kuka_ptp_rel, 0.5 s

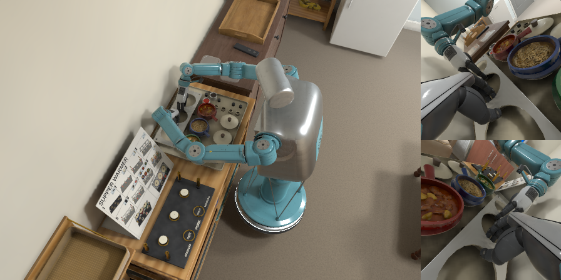R joints 83 14 -55 57 86 -80 -57, 628 -58 41, 0 0 -100, 0 100 0, 21, tips 15 29 124, 24 65 125, 7 65 125. L joints 89 18 -69 57 99 -74 -58, 629 67 41, -1 0 -100, 0 100 0, 21, tips 15 -29 124, 24 -65 125, 6 -65 126. Torso joints 163. Base. Camera 97 1104 1579, 17 -54 -82, -94 -34 3

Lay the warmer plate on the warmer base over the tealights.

R: PTP_REL {A1 2.41, A2 5.97, A3 0.18, A4 20.09, A5 2.36, A6 -3.53, A7 16.56}
R: GRIP(5.7)
L: PTP_REL {A1 3.74, A2 10.05, A3 1.03, A4 21.25, A5 1.93, A6 -2.52, A7 14.31}
L: GRIP(5.7)
